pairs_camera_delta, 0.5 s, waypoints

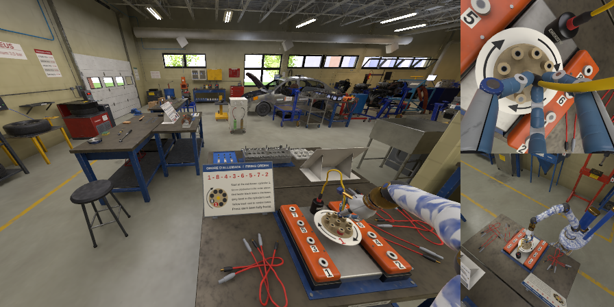R 500 263 682, -8 57 82, 93 -25 26, 11, tips 0 -14 146, 12 8 146, -11 6 146. Base. Camera 752, 0 -89 -46

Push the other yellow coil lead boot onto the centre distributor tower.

position x=+2 y=+13 z=+5 rotation rx=+1.0 ry=-0.3 rz=+0.7 grip=-11 thumb thumb_x=+0 thumb_y=+13 thumb_z=-7 index index_x=-14 index_y=-10 index_z=-9 middle middle_x=+16 middle_y=-9 middle_z=-10
